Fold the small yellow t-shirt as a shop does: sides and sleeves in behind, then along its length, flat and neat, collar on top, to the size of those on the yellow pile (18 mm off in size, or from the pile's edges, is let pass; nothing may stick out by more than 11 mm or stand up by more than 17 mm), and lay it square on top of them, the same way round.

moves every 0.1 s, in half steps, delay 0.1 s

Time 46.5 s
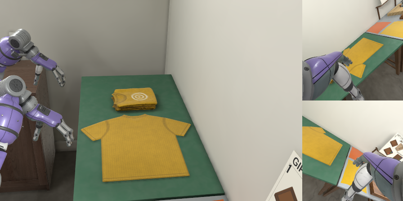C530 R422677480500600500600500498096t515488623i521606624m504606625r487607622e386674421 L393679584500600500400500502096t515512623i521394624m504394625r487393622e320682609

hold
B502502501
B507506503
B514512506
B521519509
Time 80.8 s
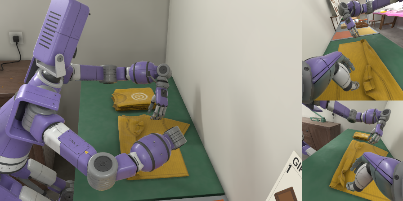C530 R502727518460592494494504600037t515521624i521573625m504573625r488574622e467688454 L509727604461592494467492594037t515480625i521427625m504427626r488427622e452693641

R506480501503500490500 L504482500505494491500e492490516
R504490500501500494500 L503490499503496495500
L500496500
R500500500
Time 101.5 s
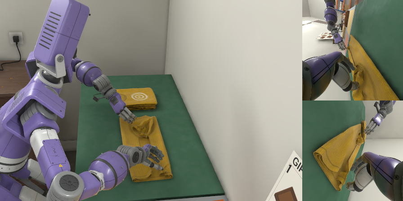C530 R516735520575565510484503599037t514521624i521573625m504573625r488574622e441691433 L483732601568573509480506598038t515480624i521427625m504427625r488426622e393688671

R510476503496502534500e535482515 L521480502497504528500
R513476505496502534500 L529478501497504528500
R516478504496502534500 L533482501498504526500
R518480505497502532500 L535484502498506526500
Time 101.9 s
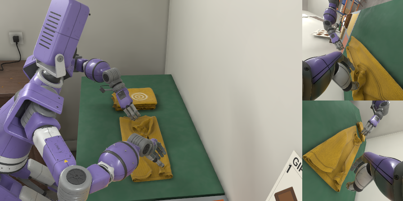C530 R517731521561579508485502599037t514521624i521573625m504573625r488574622e448687436 L486729602555584507481504598038t515480624i521427625m504427625r488426622e402691670

R520482506498502530500 L537488503499504524500
R522482505496502529500 L539488502499502524500
R524484506497500528500 L539490502500502522500
R524486506497500523500 L537494503499504520500
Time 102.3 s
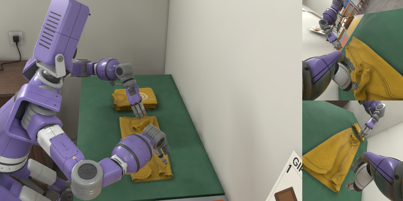C530 R521727522539592505486501599037t514521624i521573625m504573625r488574622e456687442 L494726602537593504484501599038t515480624i521427625m504427625r488426622e415697665

R521490504497502519500 L534496504499502515500
R518490505498502517500 L530498502500502513500
R512494504499502511500 L518498500
L507500499
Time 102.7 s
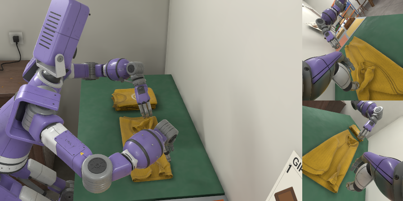C530 R524725523526596504486500599037t514521624i521573625m504573625r488574622e463686449 L501725603526597503487500599038t515480624i521427625m504427625r488426622e426699660

hold
hold
R498502499499514506500t501498500i500502500m500501500r500502500 L500502500502490505500t500502500i500499500m500499500r500499500
R494502499498528513500t501497500m500502500 L501504498501482512500t500503500i500498500m500497500r500497500
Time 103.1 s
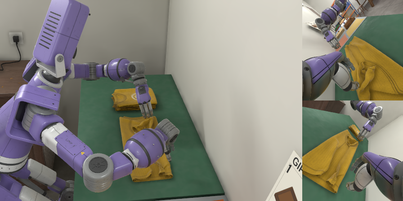C530 R524725523525597503487500599037t514521624i521573625m504573625r488574622e464686450 L501725603526597504486500599038t515480624i521427625m504427625r488426622e427699659

R491502500498536513500i500503500m500503500r500503500 L500506496502478514500i500497500
R490502502498536513500t500498500e496488491 L498508495503478513500t500502500
R490504502497536514500t500497500i500502500m500502500r500502500 L500506496503478513500t500502500i500498500m500498500r500498500
R491504500497536514500i500502500m501502500r500502500 L499506497503478513500t500502500i500498500m500498500r500498500
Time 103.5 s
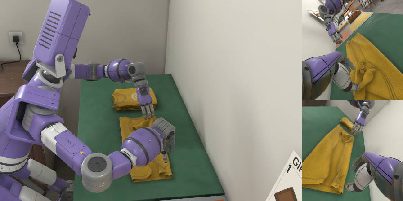C530 R522726523516599497513501599043t515518624i521576625m503576625r488577622e463685448 L500727602515598509471496596044t515482624i521424625m504424626r488423622e429699659

R491506500497536514500t500497500i500502500m501502500r500502500 L499510497503480513500t500503500i500498500m500498500r500497500
R491508500498536513500i500502500m500502500r500502500 L499512497503480513500i500498500m500498500
R491508500498536513500t500497500i500503500m500502500r500503500 L500510496501478512500t500503500i500498500m500498500r500498500
R494508499497536514500m500502500 L501510498500478513500i500498500m500498500r500498500
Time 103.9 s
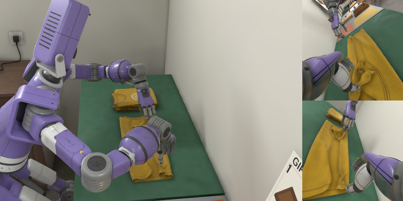C530 R520727522504600492538506593049t515515624i521579625m504579625r488579622e463684448 L500729602504599512457491590049t515485624i521421625m504421626r488420622e431699657

R496508500497536514500t500497500i500503500m500503500r500503500 L500512500502478514500t500502500i500497500m500497500r500497500
R497510501497534514500 L502512501503478513500t500502500
R500512500498534513500t500497500i500502500m500503500r500502500 L501512498503478513500t500503500i499497500m500497500r500498500
R501512498498536513500i500502500r500502500 L501512498503478513500r500498500e509496496
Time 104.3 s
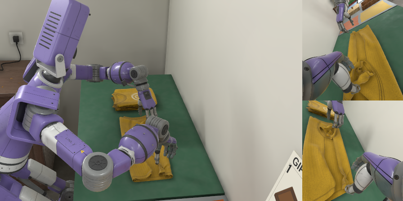C530 R519729522492599491559512580055t515512624i521582625m504582625r488582622e464684449 L500731601493599512444486582055t515488624i521418625m504418626r488418622e432699656

R500512500498536513500t500497500i500502500m500502500r500503500 L500512500503478513500t500503500i500497500m500498500r500498500
R500514500497536514500i500502500m500502500 L501512503503478513500m500498500r500498500
R500514500497534514500t500498500i500503500m500503500r500502500e509496509 L502510501503480513500t500503500i500498500m500498500r500497500
R501514498497534514500t500498500r500502500 L502510501503480513500i500498500m500498500
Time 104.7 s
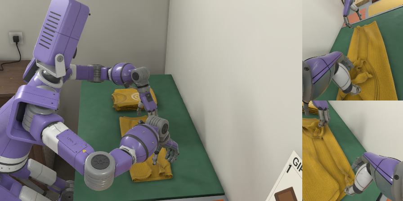C530 R518732522479598493576520561060t515509624i521584625m504584625r488585622e465685450 L499734602481597512433478571060t515491624i521415625m504416626r488415622e434699655

R504512497498536513500t500497500i500503500m500503500r500503500 L502508501503478513500t500503500i500498500m500497500r500497500
R503512499496534512500t500498500r500502500 L504508502501480512500t500502500i500498500m500498500
R500510500498520508500i500501500m500501500 L502508501501488507500r500499500
R500510500 L499508502
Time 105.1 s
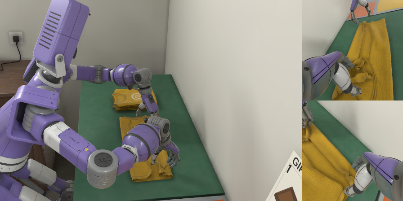C530 R518734522470595497587529541066t515507624i521587625m504587625r488588622e467685452 L499735602471595510426472561066t515494624i521413625m504413626r488412622e437700653

R496514498 L496512503
R492518498 L495518504500500500500
R490522497 L495520504
R490522497 L493518505
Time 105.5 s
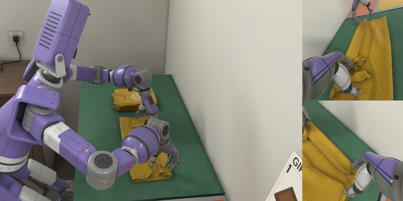C530 R517738522469595498587529540066t515506624i521587625m504587625r488588622e466686452 L499738602471595510426471560066t515494624i521413625m504413626r488412622e436701653

R488516496 L487512507
R488506496 L479504510
R487502495 L476500512
R485502495 L475500514
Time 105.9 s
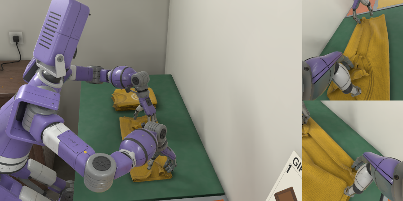C530 R515740521469595498587529540066t515506624i521587625m504587625r488588622e465687451 L496740604471595510426471560066t515494624i521413625m504413625r488412622e433701655

R485502495 L477500515
R487502495 L477500515
R487500495 L476500512
R487500495 L475500514
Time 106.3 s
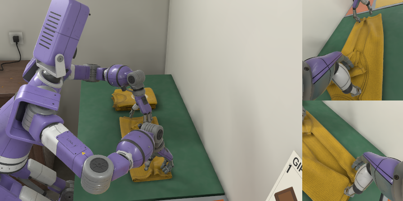C530 R512741520469595498587529540066t515506624i521587625m504587625r488588622e463687449 L490740607471595510425471560066t515494624i521413625m504413625r488412622e428700658

R488500494 L477500515
R488500494 L477500515
R487500495 L476500512
R487500495 L476500512
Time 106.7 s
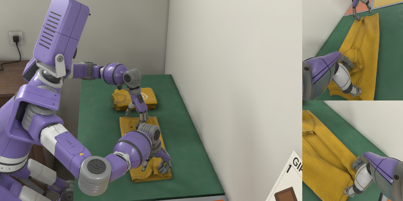C530 R509741519469595498587529540066t515506624i521587625m504587625r488588622e461687447 L486740610471595510426471560066t515494624i521413625m504413625r488412622e423699662

R485500495 L475502514
R485500495 L477502515
R488500494 L477500515
R488500494 L477500515
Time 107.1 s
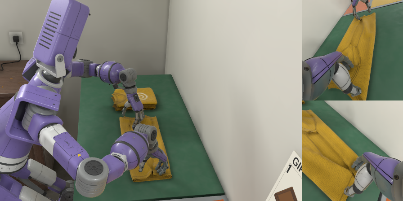C530 R506741518469595498587529540066t515506624i521587625m504587625r488588622e460687445 L480740613471595510426471560066t515494624i521413625m504413625r488412622e417697665

R486500493 L476500512
R487496495 L477496511
R488470496 L481470511
R490440497e501472494 L487442507
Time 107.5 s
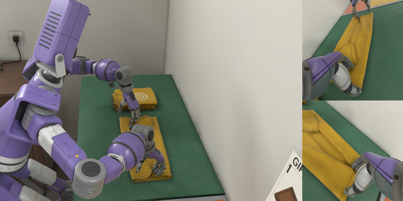C530 R503740517469595498587529540066t515506624i521587625m504587625r488588622e458686443 L475739615471595510426471560066t515494624i521413625m504413625r488412622e412694667

R492424498e502464492 L491426504
R491430500 L490432502
R494456499 L495456502
R498484499 L497484501
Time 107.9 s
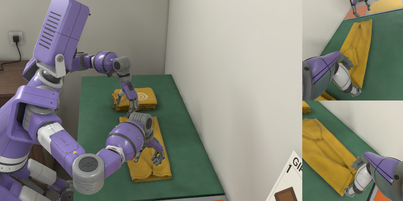C530 R501725516469595498587529540066t515506624i521587625m504587625r488588622e458681442 L473725616471595510425471560066t515494624i521413625m504413625r488412622e411689669

hold
hold
R503498517502492496500t500501500r500499500 L499502502499506497500t500499500r500501500
R504496531501482494500t500505500i500497500m500499500r500498500 L496502503496512494500t500494500i500503500m500502500r500503500
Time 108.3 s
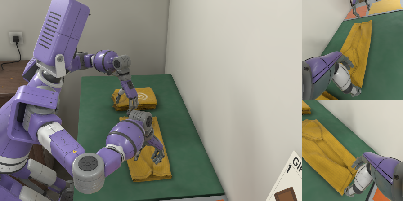C530 R501725516469595498587529541066t515506624i521587625m504587625r488588622e458680442 L473725616471595510426471560066t515494624i521413625m504413625r488412622e411688669

R505496543502476492500t500502500i500498500m500498500 L495502504495514493500t500497500i500502500r500502500
R508496547502476492500t500504500i500498500r500497500 L495504506496512494500t500496500i500502500r500503500
R509496554504476493500t501509500i500495500m500496500 L495504506497512492500t501491500i500505500m500504500
R509496556504476493500t501500500i500499500m500499500r500497500 L495504506497514492500t500499500i500501500m500501500r500502500
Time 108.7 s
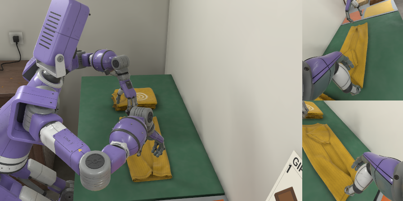C530 R503724525475597494580524555060t515510624i521585625m504586625r488585622e462681446 L472725617477597510431476568060t515489624i521415625m504415626r488415622e408687670

R508496560502476492500t500504500i500497500m500498500 L495504506496514491500t500496500i500503500m500502500
R508496563503478490500t499498500m500497500r500498500 L495506506495512493500t500502500m500502500r500502500
R507496569505478491500t500504500i500498500m500499500e531502545 L493506505496514494500r500502500
R509498570504476493500t499500500i500498500m500498500r500498500e531502549 L495506506496514494500t500501500i500502500m500503500r500502500
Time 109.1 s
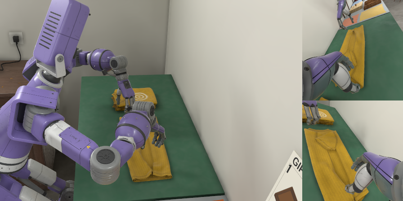C530 R505723538482598493571518569053t515514624i521581625m504582625r488582622e469683455 L471727619483598509436482575053t515486624i521419625m504418626r488417622e404684671

R508498576502476492500t500502500e534502558 L495506506496514491500t500497500m500501500r500502500
R509500579502476492500t500506499i500496499m500497499r500497500e531504558 L495508506496512491500t500492499i500504499m500502499r500503500
R507498578504476493500t501500500i500499500m500499500 L495508504496512494500t500498500i500501500m500501500
R507500580504476493500t500504500i500497500m500498500r500497500 L497508501496514494500t500495500i500504500m500504500r500503500
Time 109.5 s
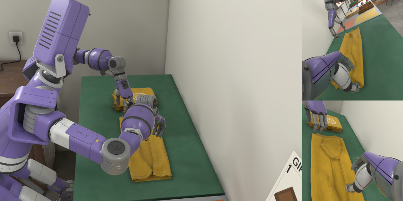C530 R507723552488599492560514579049t515516624i521579625m504581625r488581622e476683466 L471728620489599508442487581048t515483624i521421625m504420625r488419622e400682672

R507500582505478491500t500498500i500499500 L499510502496514494500t500501500i500500501m500500501
R506500584505476491500t500502500m500499500r500498500 L499510502496514491500i500502500m500502500r500502500
R506502586505476491500t500507499i500496500m500498500 L497510501496514491500m500502500
R506504586503478490500t500501500i500498500m500496500r500498500 L498508499497512492500t500500501i500502500m500504500r500502500
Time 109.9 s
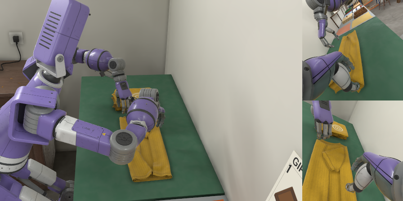C530 R509723572495600493544509590045t515518624i521577625m504579625r488577622e481684481 L470730620496600506452493587045t515482624i521423625m504422626r488423622e398681673

R506506584502478492500t500503500i500498500m500498500e510496573 L500510500496512494500t500496500i500502500m500501500
R506508586504476493500t500498500i500499500m500498500r500498500e507496573 L500510500496514494500t500499500i500502500m500502500r500502500
R504510581505476491500t500501500 L498510499495514493500t500497499i500502499m500502499r500502500
R503512578505476491500t500505500i500497500m500498500r500497500 L498510499495514493500t500493499i500505499m500504499r500503500
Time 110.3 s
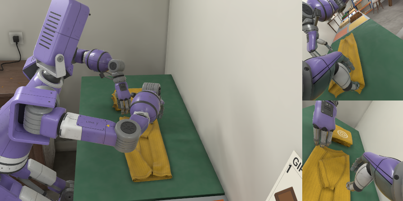C530 R510724590502600494528505596039t515521624i521574625m504576625r488575622e483684497 L470732620502600504460497592040t515480624i521425625m504425626r488425622e397680673

R502512575505478491500t500499500i500501500m499500500 L499510502497514492500t500499500i500501500m500501500
R501514572502478492500t500504500i500498500m500498500r500497500 L500510500497514492500t500495500i500503500m500502500r500502500
R502514566503476490500t500499500m500498500 L500510500496512494500t500502501i500498501m500500501
R500514561505476491500t500501500i500499500m500499500r500498500e490494560 L500508500495512493500t500496500i500502500m500502500r500502500
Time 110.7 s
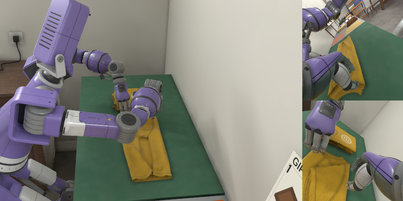C530 R511727605508600497512502599035t515524624i521573625m504574625r488572622e482685512 L471734620507600500469502595033t515476624i521429625m504428625r488427622e396680673

R500518552504476493500t500507499i500497500m500498500e489486548 L500508500497514492500t500501500i500501500m500502500
R501522547505476491500t500501500m500495500r500498500e491484549 L498508499497514492500t500497500i500502500r500503500
R498528544505478491500t500502500i500498500m500499500e488494546 L499510497496514494500t500492498i500504499m500503499
R498530539504478493500t500497501m500499500e483500543 L501508498496512494500t500499500i501500500m500501500
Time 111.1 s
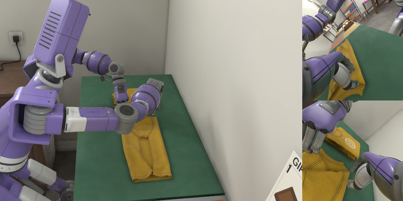C530 R512731617514599501494499600028t515527624i521569625m504570625r488570622e480683523 L471736619513599497479506598030t515474624i521430625m504429625r488430622e395680673

R497530532503486495500t500501500i500499500m500499500 L501506498497508496500t500496499i500503500m500502500
R497526528t500507498i500496499m500497499 L501506498t500505501i500500501m500500501
R498516517t500501500i501500500m500499500
Rt500497501i500501501
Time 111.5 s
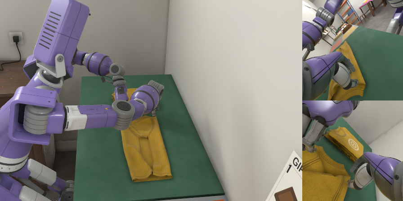C530 R511737623517598504486498599023t515530623i521567625m504569625r488570622e476684532 L471737619515599495484508598026t515472624i521432625m504431625r488431622e396682673

Ri500502501m500500501
hold
hold
R502506501 L501508503
R501514503 L501514503
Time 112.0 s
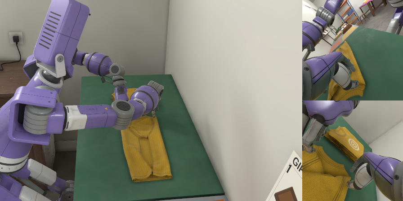C530 R511737624517598504486498599029t515525625i521569626m504569626r488570622e475685533 L471737619515599495484508598029t515475624i521431626m504431626r488431622e396682672

R501518503 L502518501
R501518503 L502518501
R502518501 L501518503
R502518501 L501518503
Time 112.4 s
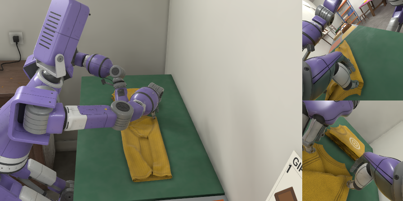C530 R511741624517598504486498599029t515525625i521569626m504569626r488570622e474687534 L471741619515599495484508598029t515475624i521431626m504431626r488431622e396683672

R502514501 L500514500
R500510500 L500512500
R500508500 L500508500
R500510500 L500508500
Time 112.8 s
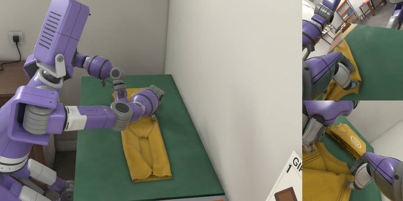C530 R511744624517598504486498599029t515525625i521569626m504569626r488570622e473688535 L471744620515599495484508598029t515475624i521431626m504431626r488431622e396685672

R499510502 L500508500
R500508500 L500508500
R500506500 L500506500e502496501
Rt500502500i500499500m500499500r500497500 Lt500499500i500501500m500502500r500501500
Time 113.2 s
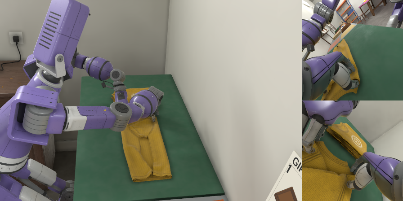C530 R511745624517598504486498599029t515525625i521569626m504569626r488570622e473689536 L471745619515599495484508598029t515475624i521432626m504431626r488431622e396685672

R501506498i500498500m500498500r500498500 Lt500496499i500503499m500502499r500507500
Rt500503500i500497500m500497500r500497500 L501504498t500491498i500506499m500503499
R502506496t501507498i500496499m500498499r500495500 Lt501485496i500509498m500505498
Rt501514496i500493498m500496498r500494500 L501504498t502482495i500511497m500505498
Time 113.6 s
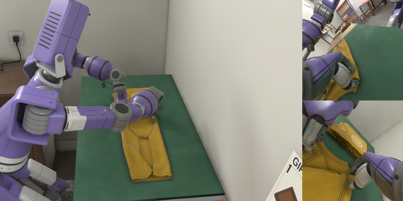C530 R511745624517598504486498599026t515526625i521567626m504567626r488567622e473689535 L471745619515599494484508598023t515471623i521434625m504433625r488436622e397685672

R502506496t502520494i500490497m500495498 Lt501486496m500505499r500501500
R499504497t502517495i500491498m500495499 L501502498i500506498m500504499r500502500
R500502496 Lt500494499i500505499m500503500r500503500
Rt501507498i499495498m500496499r500498500 L502502496t500494498i499506499m500503500r500503500
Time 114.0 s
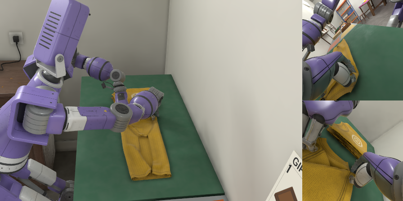C530 R512746623517598504486498599005t515541620i521559623m504563624r488562622e473689535 L471746619515599494484508598002t517457620i521442623m504438623r488438622e397685672

R502502496t501507498i499494498m500496499r500497500 Lt500493498i499507499m500503500r500503500
Ri499493498m500496499 L500502496i499508498m500503499r500503500
R502502496t501508497i500492498m500496499r500498500 Lt501491497i500509498m500503500r500503500
R502502496r500498500 L502504496m500503500
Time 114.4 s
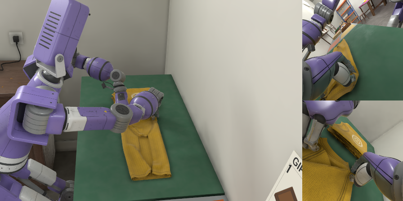C530 R512746623517598504486498599000t516544620i520559624m504560624r488559622e474690534 L472746618515599495484508598000t516457621i520443624m504442623r488442622e397686672

R502502496t502509497i500491497m500496499 L502504496t501490496i500509497r500502500
R502502496r500498500 L500504496t501488496i500510497m500503499r500502500
hold
R500502496t501510496i500490497m501495499 Lr500502500
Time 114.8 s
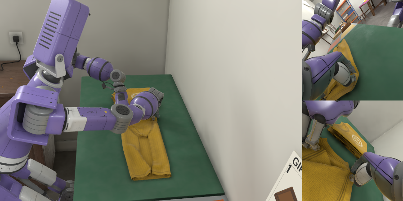C530 R512746622517598504486498599000t516544621i521559624m504559624r488557622e474690533 L472745618515599495484508598000t516457621i521443624m504444624r488445622e397686672

Rr500499500 L499504497t501487495i499511496m500503499
Lr500502500
Ri499489496m500495498r500499500 Li499512496
Rt501511495r500499500
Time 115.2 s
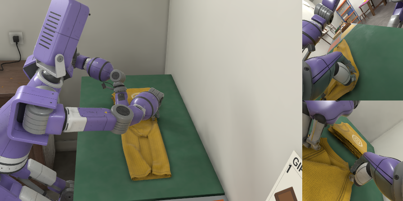C530 R512746622517598504486498599000t516544621i522558625m504558625r488555622e474690532 L472745617515599495484508598000t517457622i521443625m504446623r488448622e397686672

hold
L500506500t501486494m500502499
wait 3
Lr500501500
Li499512495
hold
hold
R501494498 L499496497503500499500
R501484494504500502500 L501486494506500501500
R502474492506500501500 L503478490508500502500
